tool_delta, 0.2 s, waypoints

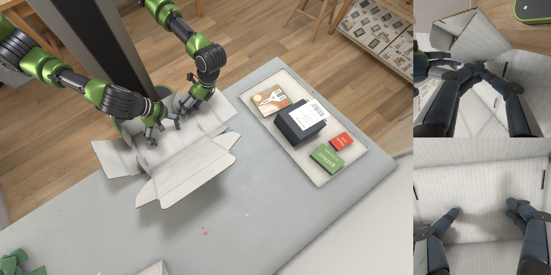R -194 696 304, 11 97 -21, -83 -3 -56, 84, tips 0 -51 146, 12 50 147, -12 50 146. L -127 683 382, -65 62 -44, 51 79 35, 0, tips 0 4 144, 12 -4 146, -12 -5 146. Base. Camera 1497, -6 92 38, 100 6 0

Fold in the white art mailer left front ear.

R498501508499500500505t500496500i500500500m500501501 L475521457505500500501t500499500i500502500m500500500 B500500500
